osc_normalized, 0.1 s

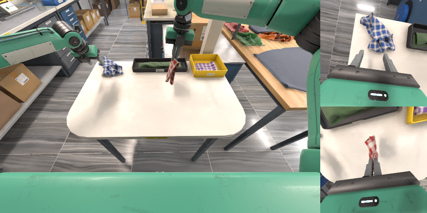R 661 -69 186, 2 10 -99, 0 -99 -10, 4. L 730 359 119, 50 1 -86, 0 -100 -1, 60. Base. Head 0 52. Camera 131 1 489, 61 0 -79, 0 -100 0

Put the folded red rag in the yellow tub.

[0.098, -0.109, 0.014, 0.002, -0.018, 0.001, 0.90, 0.000, 0.000, 0.000, 0.000, 0.000, 0.000, -0.09, 0.000, 0.000, 0.000, 0.000, 0.000]
